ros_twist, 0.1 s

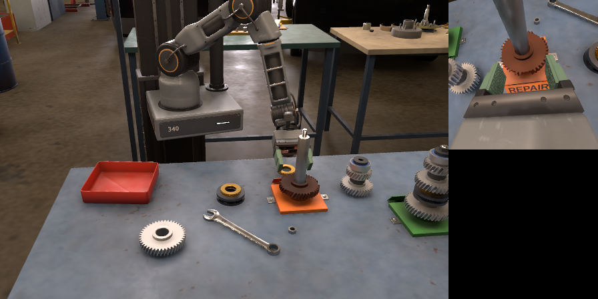R 491 243 80, 88 -17 -44, -19 -98 1, 74. Base. Camera 1355 -216 636, -85 25 -47, 28 96 0

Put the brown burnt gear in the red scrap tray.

twist: {linear: {x: 0.108, y: -0.027, z: 0.001}, angular: {x: 0.00, y: 0.00, z: 0.00}}
gripper: {position: 0.074}
cmd_vel: {linear: {x: 0.000, y: 0.000}, angular: {z: 0.00}}
